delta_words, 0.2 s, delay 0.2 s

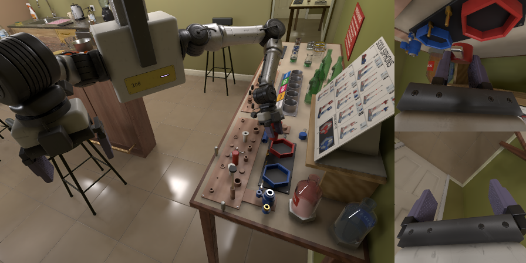R -244 266 263, 0 100 0, 90 0 44, 94. L 274 637 700, 22 82 -53, 92 0 38, 33. Base. Camera 751, -7 65 76, 99 10 0

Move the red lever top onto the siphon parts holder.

L left 47 up 11 away 62 tipnear 2 cw 14 close 6 B500500500
